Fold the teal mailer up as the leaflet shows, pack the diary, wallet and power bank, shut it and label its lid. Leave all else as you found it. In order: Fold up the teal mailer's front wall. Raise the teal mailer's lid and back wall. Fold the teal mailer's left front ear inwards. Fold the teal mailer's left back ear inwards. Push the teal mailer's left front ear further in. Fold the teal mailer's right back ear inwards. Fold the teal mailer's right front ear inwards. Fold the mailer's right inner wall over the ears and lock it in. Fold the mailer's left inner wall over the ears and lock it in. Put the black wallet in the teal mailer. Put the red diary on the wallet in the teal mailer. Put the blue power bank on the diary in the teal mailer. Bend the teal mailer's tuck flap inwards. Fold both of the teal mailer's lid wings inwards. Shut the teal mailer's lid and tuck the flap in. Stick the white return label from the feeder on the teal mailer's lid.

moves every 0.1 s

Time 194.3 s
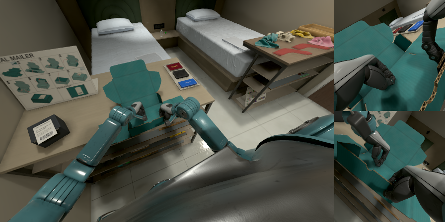C553 R496629335484598493450498587004t515540623i521562623m504557625e566610273 L464636348520597513507512401000t514456623i520451625m505453622e426595251 E473553

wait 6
Rm500494497 L500506498t504477490i499514493m500503499
L499492497t502502500i501492501m499486504
L495475494t501530503i501471503m499465504
Ri500499500 L491460491t502537503i500463501m499461502
Rt501510497 L488455488499500499500t500535500m499474499
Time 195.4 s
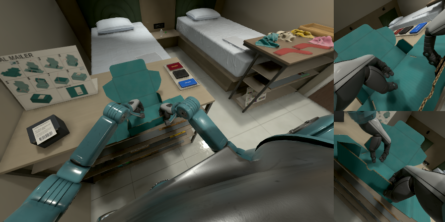C553 R496629335484598493450498587004t516541623i521562623m504557625e566610272 L463629345520597512508510401025t515471625i522432627m505428627e423594249 E473553

L486456488499499498500i499484498m500488499
L484460490499498494500m500496499
L482467492499496490500t500503500e481493496
L483480498499495486500e481494494
L485493502500495483500e487500491
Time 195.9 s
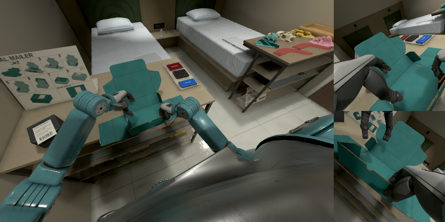C553 R496629335483598493450497587004t516541623i521562623m504557625e566610273 L454608340532594512514508401073t515497624i521409626m504409625e413590248 E473553

L487500504500494481500e494505489
Ri500497499m500492497 L487502504500494481500
L487502505501494482500
L487503504501494482500
L488502504500493482500
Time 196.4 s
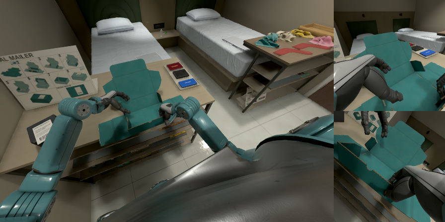C553 R496629335483598494450497587004t516541623i521562623m503557625e566610272 L449608342558580517525503403073t515497625i521409626m504409625e412593242 E473553

L488503504500493482500
L489503504501494482500
L489503504501494482500
L489502504500494481500
L489502504500494482500
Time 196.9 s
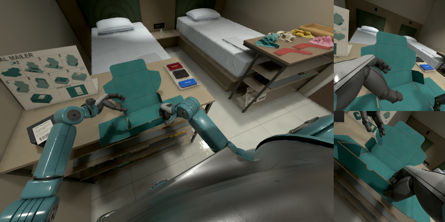C553 R496629335483598494450497587004t516541623i521561623m503557625e566610272 L444608344578557525535493407073t515497625i521409626m504409625e413596238 E473553

L489503504501494482500
L489503504501494482500e502503495
L489503504500494482500
L489503504500493482500
L490503504501494482500e505504498
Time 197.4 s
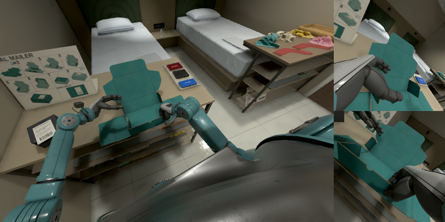C553 R496629335483598494450497587004t516541623i521561623m503557625e566610272 L438608347589528534541480411073t515497625i521409626m504409625e416599237 E473553

L490502504501494483500e500501498
L491502503500495486500e497499498
L494502502500496489500e496499499
L497501502500498494500
hold
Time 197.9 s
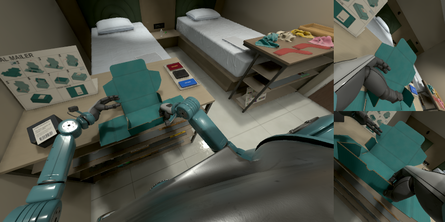C553 R496629335483598494450497587004t516540623i521561623m503557625e566610272 L434608349590504543542470414073t515497625i521409626m504409625e415599236 E473553

hold
L500500500500500500500
hold
L505503499501500500500
L514507497502500500500
L518510496502500500500
